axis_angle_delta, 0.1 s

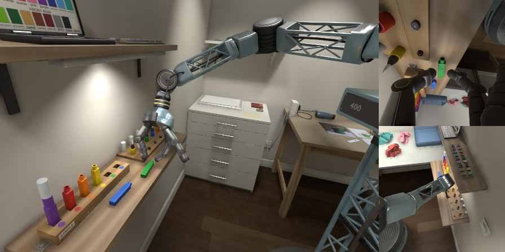R 754 -158 47, 13 47 -88, -98 18 -4, 25, tips 0 -26 176, 30 124 157, 0 23 178, -30 125 157. Base. Camera 646 447 443, -3 -91 -41, -100 0 7

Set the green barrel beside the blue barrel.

position: 0.0 0.4 -0.8; rotation: 0.02 0.01 -1.00 0.5; gripper: 2.6; thumb: 0.0 0.1 0.0; index: 0.0 0.1 0.0; middle: 0.0 0.0 0.0; ring: 0.0 0.0 0.0
base: 0.0 0.0 0.0
